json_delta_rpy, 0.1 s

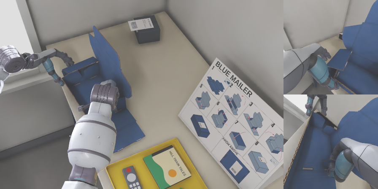R 724 37 35, 23 -5 -97, 49 87 8, 0, tips 23 40 132, 29 58 133, 9 57 78. L 640 288 67, 41 -44 -80, -73 -68 1, 100, tips 21 2 153, 30 -118 155, 6 -118 155. Base. Camera 300 -715 1141, 38 50 -77, 80 -61 0

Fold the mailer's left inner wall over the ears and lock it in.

{"left": {"position": {"x": 4.7, "y": -2.8, "z": 1.6}, "rotation": {"roll": 0.0, "pitch": -1.0, "yaw": -3.2}}}
